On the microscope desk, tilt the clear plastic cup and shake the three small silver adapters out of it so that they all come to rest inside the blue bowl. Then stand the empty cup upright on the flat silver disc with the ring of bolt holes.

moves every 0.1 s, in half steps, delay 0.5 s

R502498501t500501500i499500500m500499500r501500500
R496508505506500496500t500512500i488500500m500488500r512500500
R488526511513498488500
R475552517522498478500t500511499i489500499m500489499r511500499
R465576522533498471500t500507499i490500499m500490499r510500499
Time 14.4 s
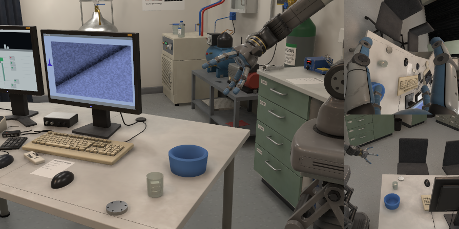C518 R536563520424559473446466577126t500427623i572500623m500572623r428500623e629492506

R458588523542498472500t500506500i496500500m500496500r504500500
R455590525542498477500t500505500i495500500m500495500r505500500
R458590523542496483500t500499501i492500500m500492500r508500500
R460592522542494489500t500511501i474500498m500474498r526500498
R462594523540492495500t500501500i499500500m500499500r501500500
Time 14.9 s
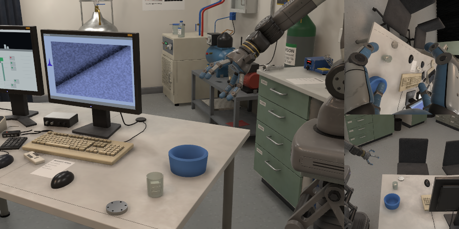C518 R532572522433571480440463571106t500440623i560500623m500560623r440500623e624492509

R462594523536490500500i506500500m500506500r494500500
R463596521532488505500
R464596519528486510500
R467598520525484513500
R469598521521482518500i501500500m500501500r499500500
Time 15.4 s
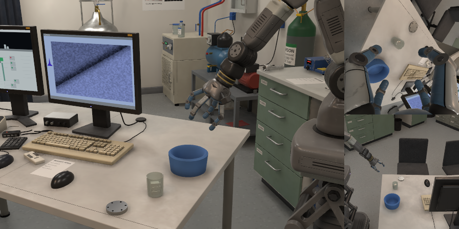C518 R520598529447584508430451551081t500448624i543500623m500543623r457500623e598497515

R474592519514484522500
R482580515507484523500
R490560511502486520500
R495542509501492515500
R500524506501496509500
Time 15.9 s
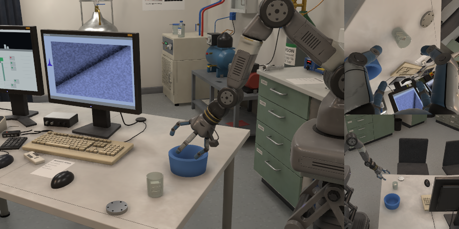C518 R510624535439576523429435526094t500446623i553500623m500554623r447500623e572514517

R503508503499498504500
hold
hold
hold
hold
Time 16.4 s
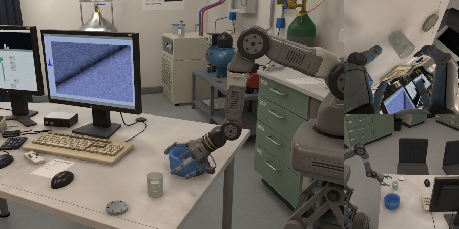C518 R505642537425563519438423515094t500446623i554500623m500554623r446500623e560537524

R503496503
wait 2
R500498500
R491506495
R482516492
R471526492502500501500
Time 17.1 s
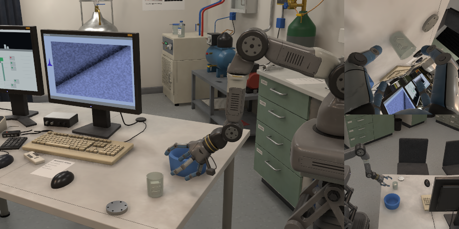C518 R505642538424563518439422515094t500446623i554500623m500554623r446500623e560538525

R461532495
R454532503
R457528508
R463522510
R470518508
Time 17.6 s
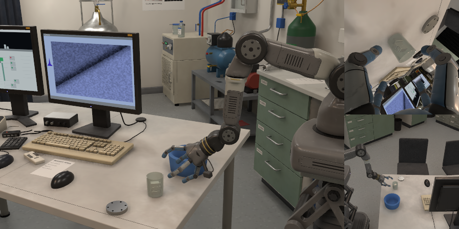C518 R502645537424563518439422515094t500446623i554500623m500554623r446500623e559540524

R478512507
R486508504
hold
hold
R502496501
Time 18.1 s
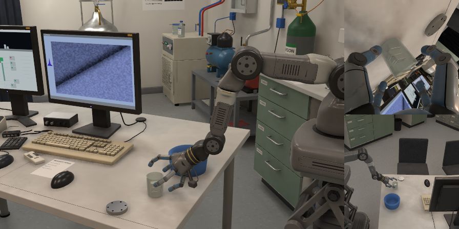C518 R490653538424563518439422514094t500446623i554500623m500554623r446500623e556552523

hold
Ri491500500r509500500
Ri484500501r516500501
Ri493500504r507500504
Ri493500503r507500503
Ri493500503r507500503
Ri491500502r509500502
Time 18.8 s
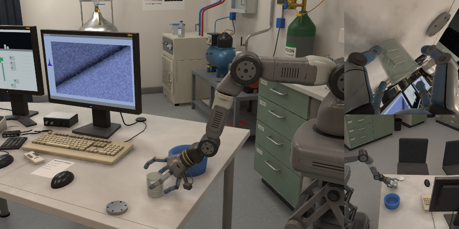C518 R487655538424563518439422514094t500446623i554500623m500554623r446500623e556555523

Ri490500502r510500502
Ri489500501r511500501
Ri487500500r513500500
Ri486500498r514500498
Ri485500497r515500497
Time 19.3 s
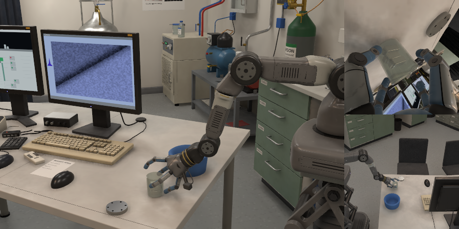C518 R487655538424563518439422514095t500446623i542500627m500554623r458500627e556555523

hold
hold
R504482501
R503462503
R504438506
R509420512
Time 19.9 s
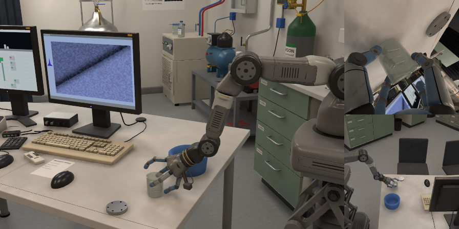C518 R487655538424563518439422514095t500446623i533500629m500554623r466500629e556555523

R514420526499508502500
R522430541497516501500
R529446557498520499500
R535462569500518500500
R537476576502514501500
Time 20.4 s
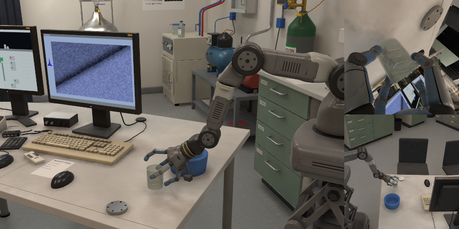C518 R487646539424563518439422514095t500446623i533500629m500554623r466500629e557548523

R537486576502510501500
R533492564500506500500
R527494550500504500500
R518496527
R507498509
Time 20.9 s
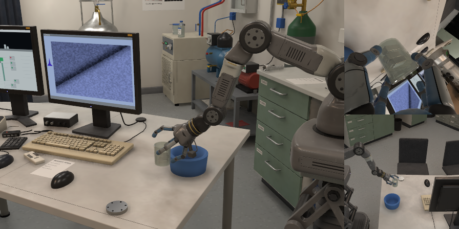C518 R494631553427563528442422523095t500446623i533500629m500554623r466500629e562533528

hold
hold
hold
hold
R509496516491510507500
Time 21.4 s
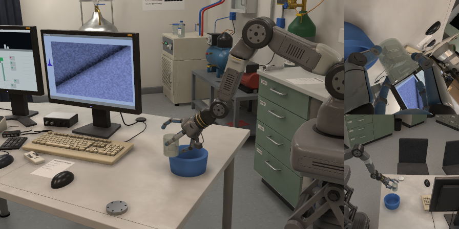C518 R501630566428562531443422525095t500446623i533500629m500554623r466500629e567531536

R517498531479520518500
R523500542470528526500
R527500545466534531500
R525500545463538534500
R522504540462536536500
R520506534462536536500
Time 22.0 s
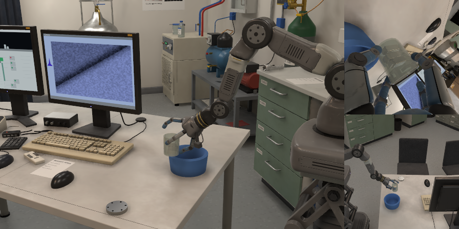C518 R501630568428561532447421532095t500446623i533500629m500554623r466500629e567532537

R517506529462536536500
R515506524462534537500
R512506519462532537500
R510506514462530537500
R507506509461528539500
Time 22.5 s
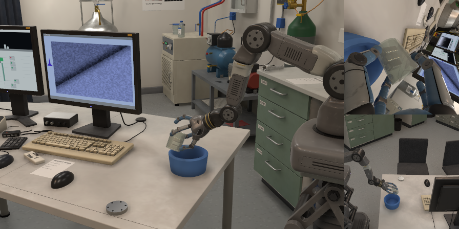C518 R507631580422550538487428568095t500446623i533500629m500554623r466500629e569536545

R506506506460526541500
R505506504460522543500
R503504499460520543500
R503502499458518542500
R503500499457514544500
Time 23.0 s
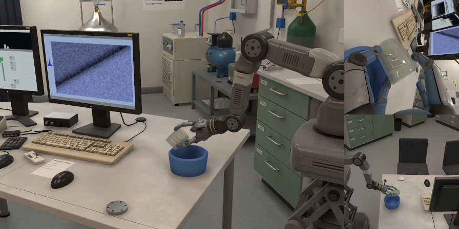C518 R510633585420538546531461587095t500446623i533500629m500554623r466500629e569544549

R502500501459512545500
R503500499457512544500
R503500499457510544500
R503500499461506539500
R500498500467504533500
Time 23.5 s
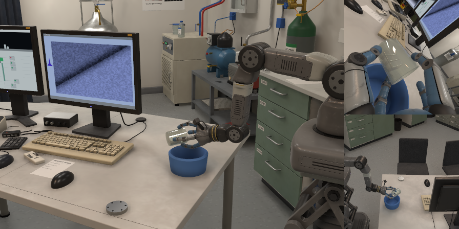C518 R510634586417524550554512583095t500446623i533500629m500554623r466500629e568552550

R490490499474504527500
R480484497480502521500
R498496499483502517500
R518510502487502514500
R508500501493500508500
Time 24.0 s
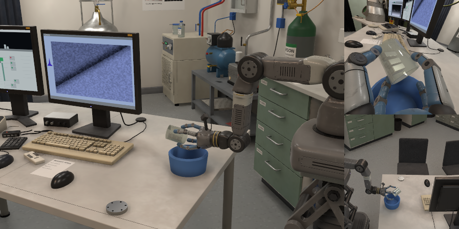C518 R510635586415510551546561564095t500446623i533500629m500554623r466500629e568560551

R487486500497500503500
R498494499
R519510500
R518510502
hold
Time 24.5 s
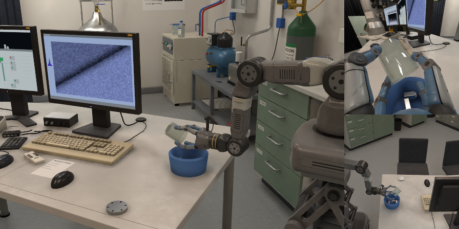C518 R510634586415504552535578552095t500446623i533500629m500554623r466500629e567564550

hold
R503498499
R501498498503498499500
R494496487513496488500
R484494473526492475500
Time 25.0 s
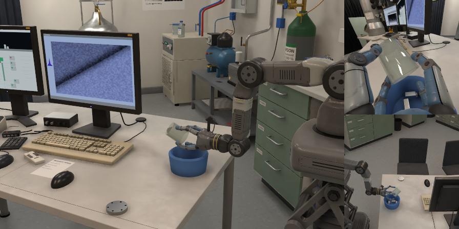C518 R510635586415503552534579551095t500446623i533500629m500554623r466500629e568565550

R471492456538486464500
R461492442546482459500
R454494433549478456500
R451494428551476456500
R448494425552474459500
R447496422552472461500
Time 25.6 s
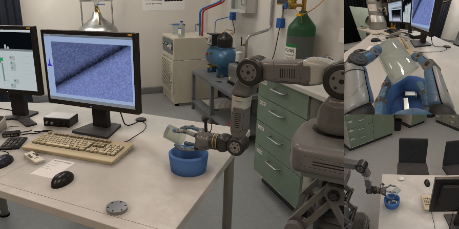C518 R507634582413508549541566563095t500446623i533500629m500554623r466500629e566563549

R445498421551470463500
R445498420553470463500
R445500420552468465500
R445502421552464467500
R446504424551462469500
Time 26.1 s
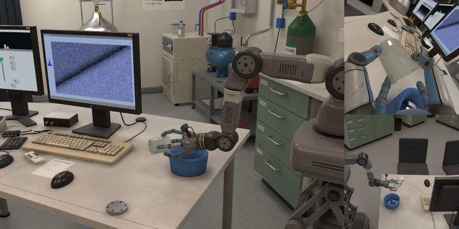C518 R494634563410524537540511591095t500446623i533500629m500554623r466500629e560554537

R449504427551462469500
R452508430552462472500
R455510434552460474500
R459512441552456474500
R462514446549456475500
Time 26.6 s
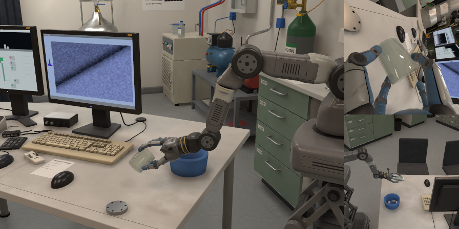C518 R476636539411540523502452588095t500446623i533500629m500554623r466500629e556551521

R467516455548454477500
R473518461548454479500
R480518472542458483500
R486518480532464488500
R491522488519476494500
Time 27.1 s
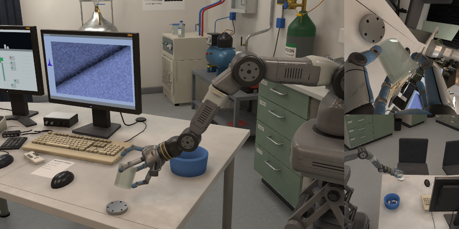C518 R465640523416552514462425553095t500446623i533500629m500554623r466500629e555554513

R498522495507486498500
R501514498
hold
hold
hold
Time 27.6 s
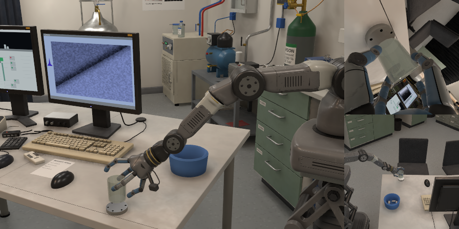C518 R458646514422563505438422505095t500446623i533500629m500554623r466500629e554563511

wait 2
R502500501
R501504503
R501504503
R503504503499500502500
R503506503
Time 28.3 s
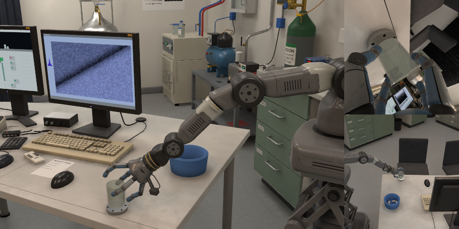C518 R457649513422563502437422501095t500446623i533500629m500554623r466500629e554568511

R503506503
R502504501
R502504501
hold
R504498501
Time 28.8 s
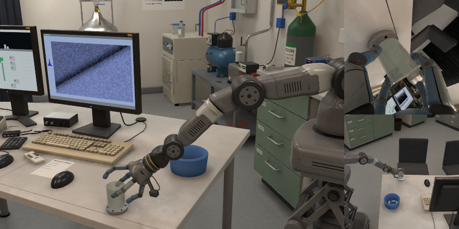C518 R457651513422562502438422501095t500446623i533500629m500554623r466500629e555571511

hold
hold
R502500501i493500499r507500499
Ri499500500r501500500
Rt500498500i502500500m500502500r498500500
R504498501t500495500i504500499m500505500r496500499
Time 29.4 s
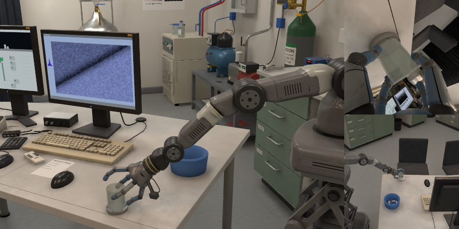C518 R457652514422562502438422501095t500446623i533500629m500554623r466500629e555573511

R506492500t500490500i511500496m500511500r489500496
R513484500t500482499i528500492m500517500r472500492
R530468500i540500493r460500493
R547452499i532500496r468500496
R562438498t500497500i518500498r483500498
R568432498i504500500m500501500
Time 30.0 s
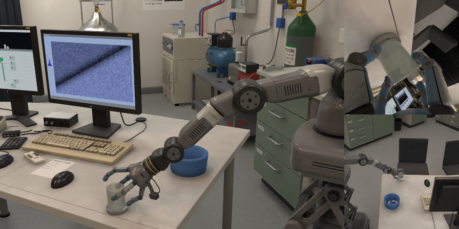C518 R457653514422562502438422501098t500444623i535500629m500555623r464500629e555574511

R561438500t500501501i499500501r501500501
R546454501
R525474500
Ri499500500r501500500
Rr501500500
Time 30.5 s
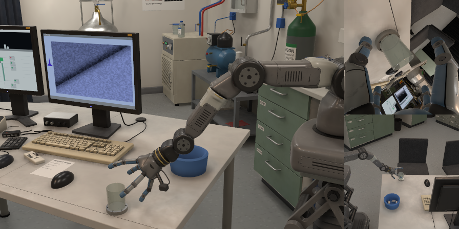C518 R466643513422562502438422501126t500426622i574500622m500572623r426500622e554554511

hold
hold
hold
hold
hold
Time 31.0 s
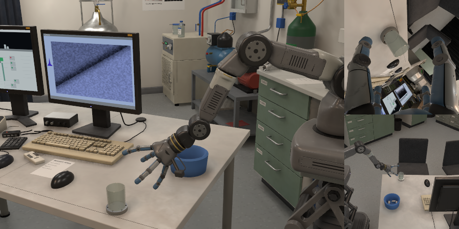C518 R476634513422562502438422501126t500427623i573500623m500573623r427500623e557540511

hold
hold
hold
hold
hold
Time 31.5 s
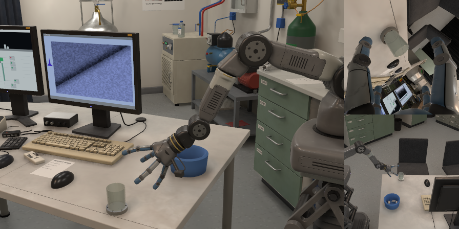C518 R476634513422562502438422501126t500427623i573500623m500573623r427500623e557540511

hold
hold
hold
hold
hold
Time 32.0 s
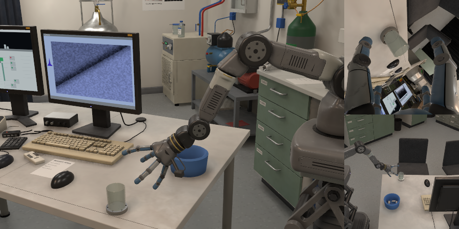C518 R476634513422562502438422501126t500427623i573500623m500573623r427500623e557540511

done
